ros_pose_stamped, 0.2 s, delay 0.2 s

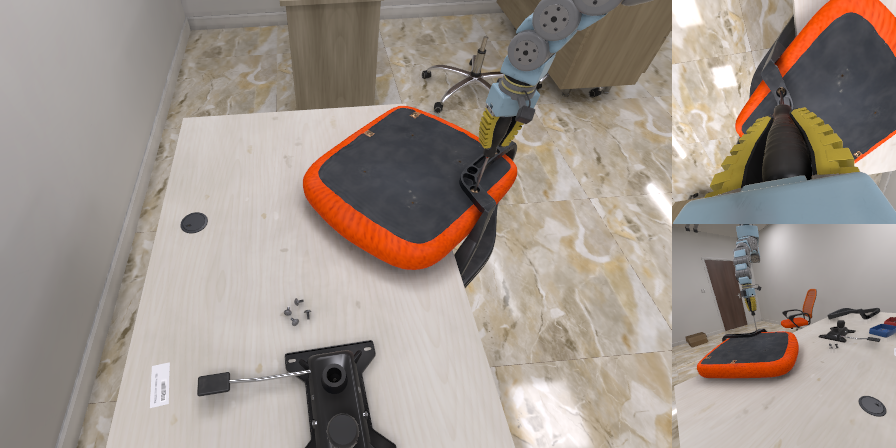R 781 -67 247, 5 4 -100, 79 61 6, 17. Base. Camera 772 720 854, 28 -56 -78, -90 -44 -2
pose: {position: {x: 0.7808, y: -0.0672, z: 0.2466}, orientation: {x: 0.442, y: 0.896, z: 0.030, w: 0.013}}
gripper: {position: 0.0175}
base: {forward: 0.0000, left: 0.0000, turn_left: 0.000}

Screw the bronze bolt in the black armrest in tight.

pose: {position: {x: 0.7834, y: -0.0668, z: 0.2472}, orientation: {x: 0.779, y: 0.627, z: 0.022, w: 0.023}}
gripper: {position: 0.0043}
base: {forward: 0.0001, left: 0.0001, turn_left: 0.000}
